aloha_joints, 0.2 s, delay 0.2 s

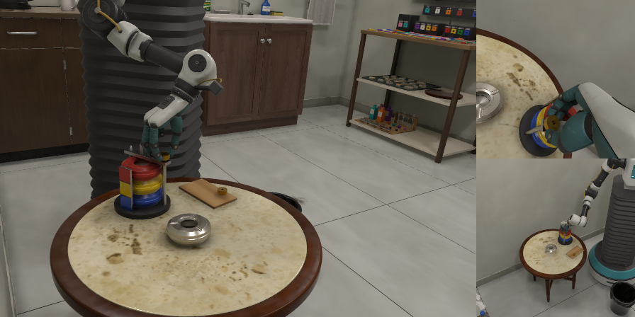R joints -5 26 80 -3 -96 129, 240 -508 656, 1 0 -100, -65 -76 0, 18, tips 13 30 124, 24 63 126, 6 63 125, -10 41 60, -21 40 54. Torso joints 346. Base. Camera 582 -1371 1030, -17 91 -38, 98 21 6
[-0.093, 0.450, 1.389, -0.049, -1.675, 2.256, 0.19, 0.013, 0.030, 0.124, 0.024, 0.063, 0.126, 0.006, 0.063, 0.125, -0.010, 0.041, 0.060, -0.021, 0.040, 0.054, 0.346, 0.000, 0.000, 0.000]

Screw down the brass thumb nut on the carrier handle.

[0.078, 0.483, 1.205, 0.187, -1.857, 2.624, 0.03, 0.017, 0.046, 0.120, 0.022, 0.054, 0.123, 0.006, 0.058, 0.123, -0.010, 0.042, 0.057, -0.021, 0.041, 0.052, 0.346, 0.000, 0.000, 0.000]
